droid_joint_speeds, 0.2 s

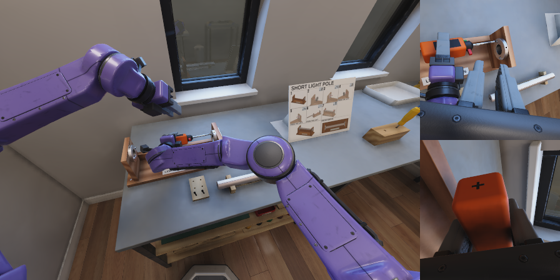R joints 101 -18 61 66 -112 -81 -148, 622 159 117, 89 -2 -46, 45 13 88, 46. L joints 122 51 85 108 77 79 36, 543 118 327, 51 -36 -78, -13 -93 34, 20. Torso joints 687. Base. Head 0 45. Camera 131 3 606, 71 0 -71, 0 -100 0

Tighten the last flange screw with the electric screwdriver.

[0.00, 0.01, 0.00, 0.01, 0.00, 0.00, 0.00, 0.61, 0.00, 0.00, 0.00, 0.00, 0.00, 0.00, 0.00, 0.79, 0.000, 0.000, 0.000, 0.00, 0.00, 0.00]
